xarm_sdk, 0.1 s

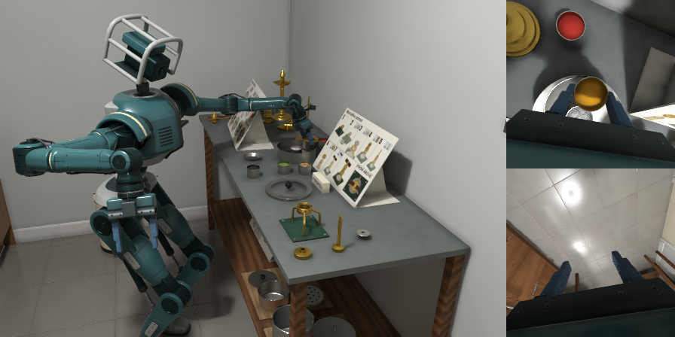R 300 -609 1002, 18 -28 -94, 94 34 7, 76. L 548 582 880, 31 22 -93, 60 -80 1, 56. Base. Camera 825 -1462 1621, -24 89 -40, 97 26 0
right.set_servo_cartesian([300.4, -608.8, 1001.9, 175.6, 18.9, 108.7])
right.set_gripper_position(587)
left.set_servo_cartesian([547.6, 581.8, 880.2, 179.3, -22.1, 36.8])
left.set_gripper_position(435)
base.move(0.0, 0.0, 0.0)

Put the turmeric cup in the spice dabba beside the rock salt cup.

right.set_servo_cartesian([300.3, -608.9, 1001.9, 175.6, 18.9, 108.7])
left.set_servo_cartesian([547.6, 581.8, 874.2, 179.3, -22.1, 36.8])
left.set_gripper_position(366)
base.move(0.0, 0.2, 0.0)
